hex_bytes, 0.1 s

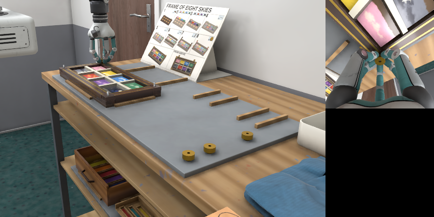R -247 309 1387, 0 100 0, -51 0 86, 20, tips 0 -18 147, 17 -5 146, 10 16 147, -10 15 146, -16 -6 146. Base. Camera 369, 0 36 93, 100 0 0

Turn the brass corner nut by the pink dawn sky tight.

8047FD80180D80F9DBF82800800800800800800800800800800800800800800800800800800
